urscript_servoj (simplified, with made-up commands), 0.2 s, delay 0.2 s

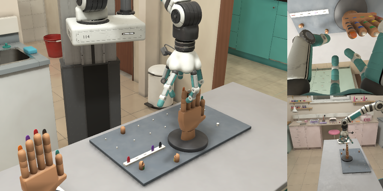R joints -14 46 75 1 58 -38, 690 158 228, 0 1 -100, 63 78 1, 44, tips 0 -30 147, 113 -37 129, 18 24 146, -18 25 147, -113 -36 129. Torso joints 791. Base. Camera 1578 -270 685, -86 29 -43, 32 95 1
servoj([-0.2403, 0.7991, 1.3168, 0.0107, 1.0201, -0.6577])
rq_move(184)
set_thumb([0.000, -0.030, 0.147])
set_index([0.113, -0.037, 0.129])
set_middle([0.018, 0.024, 0.146])
set_ring([-0.018, 0.025, 0.147])
set_little([-0.113, -0.036, 0.129])
set_torso([0.791])
set_base([0.000, 0.000, 0.0000])

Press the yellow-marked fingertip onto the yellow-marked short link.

servoj([-0.1903, 1.0427, 1.1044, 0.0015, 0.9953, -1.0452])
rq_move(183)
set_ring([-0.018, 0.024, 0.146])
